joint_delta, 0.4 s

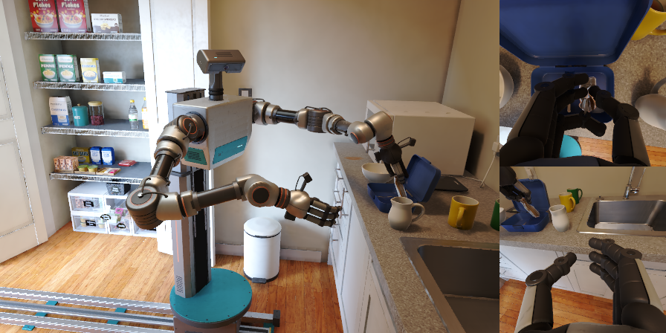R joints 32 60 -32 116 63 -32 97, 684 -311 1027, 76 56 -31, 59 -81 -1, 19, tips 0 -19 145, 23 18 146, 0 17 146, -23 18 147. L joints 90 0 -84 48 57 -91 160, 816 104 1031, 39 28 -88, 40 -91 -11, 1, tips 0 19 145, 23 -1 142, 0 0 141, -23 22 98. Torso joints 663. Base. Camera 946 -1264 1493, -47 82 -32, 87 50 1

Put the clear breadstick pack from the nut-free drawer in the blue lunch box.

R500500500501500499501501t500500500i500500500m500500500r500500499 L476512491519483521519499t500500499i500500500m500501499r500500500 B500500500
